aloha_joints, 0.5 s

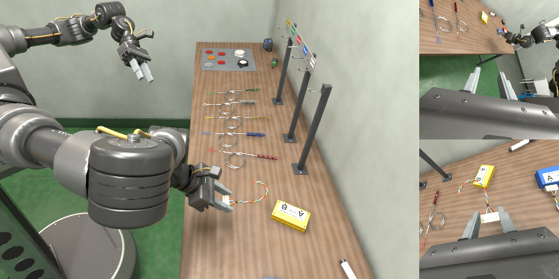R joints -33 110 6 135 -53 -52 -2, 425 -546 907, 58 -41 -70, -63 -78 -7, 39. L joints 75 22 -58 104 -61 13 -64, 480 -59 1045, -14 -86 -49, -79 -21 58, 40. Torso joints 676. Camera 94 -852 1534, 48 56 -67, 77 -64 2
[1.309, 0.385, -1.014, 1.816, -1.068, 0.222, -1.120, 0.36, -0.574, 1.922, 0.109, 2.362, -0.919, -0.906, -0.037, 0.36, 0.676]

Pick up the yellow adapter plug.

[1.267, 0.314, -1.023, 1.742, -1.043, 0.190, -1.013, 0.36, -0.309, 1.287, 0.374, 2.320, -1.074, -0.771, -0.890, 0.00, 0.675]
